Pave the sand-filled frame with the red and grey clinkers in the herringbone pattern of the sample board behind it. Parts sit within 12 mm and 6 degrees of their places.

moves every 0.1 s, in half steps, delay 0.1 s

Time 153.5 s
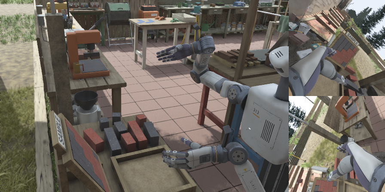C527 R529600562415515450457534584096t515488623i521606624m504606625r487607622l472604602e592647615 L534654441427516567567497574096t515512623i521394624m504394625r487393622l472396602e630709397

hold
R500496500 L500496500
R500484500e500484500 L500484500e500484500
R500466500e500466500 L500466500e500466500
R500450500e500450500 L500450500e498452500
R502444500e502444501 L502446500e494450500
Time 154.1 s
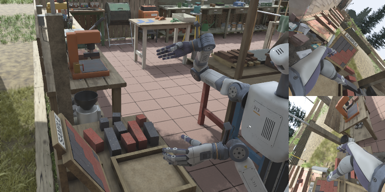C527 R528593562415515450457534584096t515488623i521606624m504606625r487607622l472604602e592640616 L533648441427516567567497574096t515512623i521394624m504394625r487393622l472396602e629703397

R502448500e502446501 L500448500e494452500
R500456500e500454500 L500454500e498456500
R498460500e500460500 L498458500e500458500
R498460500e500460500 L500460500e502458500
R500458500e500458500 L500458500e502458500
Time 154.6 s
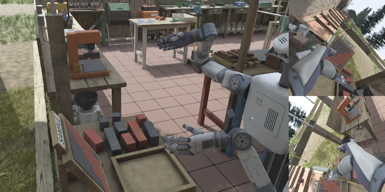C527 R529583562415515450457534584096t515488623i521606624m504606625r487607622l472604602e592630616 L533637441427516567567497574096t515512623i521394624m504394625r487393622l472396602e628694397

R502462500e498464499 L500462500e504460501
R500472500e495476497 L500474500e511466501
hold
L500500500
R500502500
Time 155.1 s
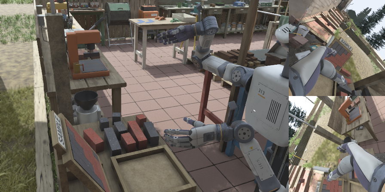C527 R529576562415515450457534584096t515488623i521606624m504606625r487607622l472604602e592623615 L534630441427516567567497574096t515512623i521394624m504394625r487393622l472396602e630685397

hold
hold
hold
B500497503
B500491510
B500483519
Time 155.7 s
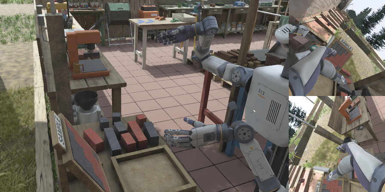C527 R528576561415515450457534584096t515488623i521606624m504606625r487607622l472604602e591623616 L534630441427516566567497574096t515512623i521394624m504394625r487393622l472396602e630685397

B500474529
B499466539
B497458548
B496451554
B494443561
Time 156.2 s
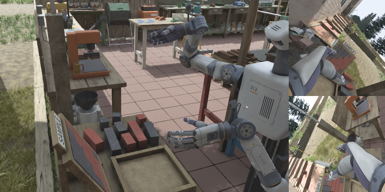C527 R515576559422515440447534578096t515488623i521606624m504606625r487607622l472604602e573623620 L535630440419516557557497582096t515512623i521394624m504394625r487393622l472396602e636685406

B490437567
B486434572
B483431575
B479430577
B474430579
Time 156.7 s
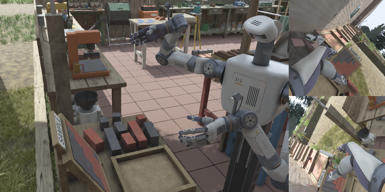C527 R492576552441515421428534560096t515488623i521606624m504606625r487607622l472604602e529623627 L545630444407516533532497595096t515512623i521394624m504394625r487393622l472396602e651685441

B470432578
B467435577
B465440574
B464446570
B464450566
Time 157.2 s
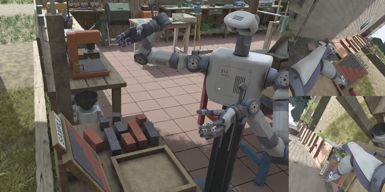C527 R482576547462515409415534541096t515488623i521606624m504606625r487607622l472604602e503623627 L559630454402516509509497600096t515512623i521394624m504394625r487393622l472396602e662685472

B467458558
B469465551
B472472545
B477478536
B483484527
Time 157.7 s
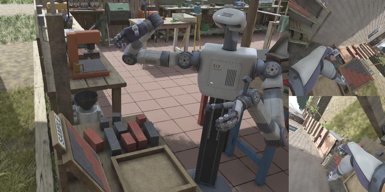C527 R481576542481515403409534523096t515488623i521606624m504606625r487607622l472604602e482623624 L575630466402516489488497599096t515512623i521394624m504394625r487393622l472396602e672685509

B489490517
B495496508
hold
hold
hold
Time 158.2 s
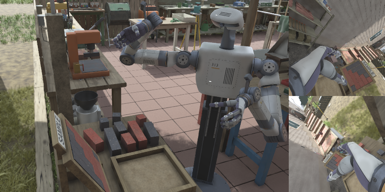C527 R482576540485515402408534520096t515488623i521606624m504606625r487607622l472604602e480623623 L578630468402516486485497599096t515512623i521394624m504394625r487393622l472396602e674685514

hold
hold
R485514498504496501500t500503501i500499500m500499500r500498500l500499501
R471530491507494504500t500510503i500495502m500497501r500496500l500497501
R451552486512490507500t500506502i500497501m500497500l500498501
